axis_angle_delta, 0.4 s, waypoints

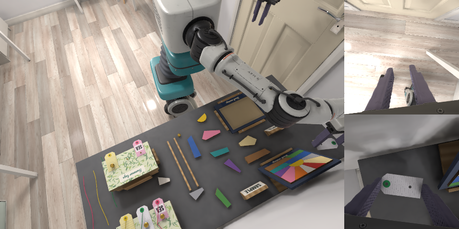R 473 -601 859, -2 -15 -99, -98 17 0, 85. L 501 104 948, 0 0 -100, 42 -91 0, 34. Base. Camera -146 -680 1598, 5 47 -88, 96 -25 -9

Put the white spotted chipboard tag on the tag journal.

right position: -2.0 9.3 4.6; rotation: 0.00 0.01 -1.00 28.4; gripper: 8.2
left position: 0.0 0.0 0.0
base: 0.0 0.0 0.0
